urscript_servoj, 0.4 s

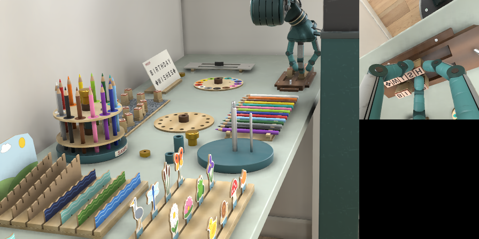R joints 89 -10 105 -36 -74 -114, 20 -288 45, 0 -5 -100, 88 48 -3, 22, tips 0 -20 152, 14 8 152, -19 11 152. Torso joints 812. Base. Camera -179 1640 515, 30 -90 -31, -95 -29 -6
servoj([1.5574, -0.1660, 1.8297, -0.6363, -1.2976, -1.9816])
rq_move(217)
set_thumb([0.000, -0.020, 0.152])
set_index([0.014, 0.008, 0.152])
set_middle([-0.019, 0.011, 0.152])
set_torso([0.812])
set_base([0.000, 0.000, 0.0000])

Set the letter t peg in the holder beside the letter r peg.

servoj([1.5266, -0.1883, 1.9457, -0.6256, -1.3750, -2.0337])
rq_move(212)
set_index([0.017, 0.010, 0.152])
set_middle([-0.018, 0.011, 0.152])
set_base([0.000, 0.000, -0.0003])
